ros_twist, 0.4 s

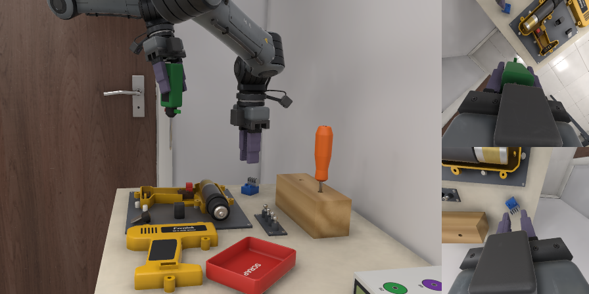R 370 64 84, 0 0 -100, -26 97 0, 24. L 197 172 240, 20 -26 -95, -76 -65 1, 46. Base. Camera 126 -878 297, 18 96 -19, 98 -18 2

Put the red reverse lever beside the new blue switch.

right_twist: {linear: {x: -0.056, y: -0.020, z: 0.005}, angular: {x: 0.01, y: 0.01, z: -1.39}}
right_gripper: {position: 0.024}
left_twist: {linear: {x: 0.000, y: 0.000, z: 0.000}, angular: {x: 0.00, y: 0.00, z: 0.00}}
left_gripper: {position: 0.037}
cmd_vel: {linear: {x: 0.000, y: 0.000}, angular: {z: 0.000}}
